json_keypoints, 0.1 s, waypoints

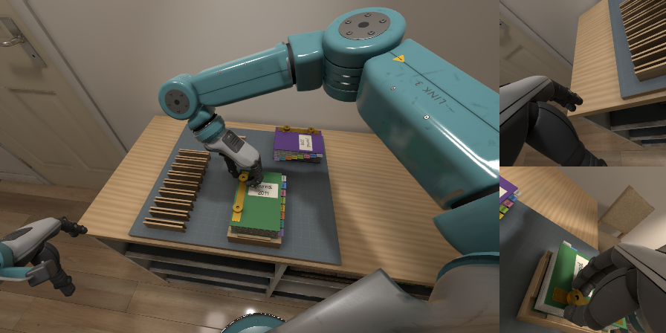R 448 -129 120, 1 0 -100, -76 -65 0, 23, tips 15 28 125, 24 66 125, 6 66 125. L 411 237 102, -8 0 -100, -100 0 8, 96, tips 15 12 123, 21 -106 124, 4 -106 125. Base. Head -23 50. Camera 176 -30 509, 59 -25 -77, -39 -92 0
{"right": {"points": [447.4, -128.9, 239.8, 464.6, -115.4, 119.9, 431.7, -143.2, 119.8], "thumb": [15.2, 27.8, 124.6], "index": [24.0, 66.1, 125.2], "middle": [6.4, 65.8, 124.9]}, "left": {"points": [420.6, 236.7, 221.2, 353.0, 236.8, 106.3, 468.6, 236.8, 96.8], "thumb": [15.2, 12.0, 123.1], "index": [21.2, -105.7, 124.2], "middle": [4.1, -106.2, 125.3]}, "base": [0.0, 0.0, 0.000], "head": [-0.405, 0.880]}

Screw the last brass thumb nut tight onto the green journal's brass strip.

{"right": {"points": [447.8, -128.0, 238.8, 462.9, -116.7, 118.8, 434.1, -140.2, 118.8], "thumb": [15.2, 33.8, 124.6], "index": [24.0, 61.1, 125.2], "middle": [6.4, 61.8, 124.9]}, "left": {"points": [419.6, 237.0, 221.3, 353.0, 236.8, 105.9, 468.7, 236.7, 97.4]}, "base": [-0.1, -0.2, 0.000], "head": [-0.389, 0.883]}
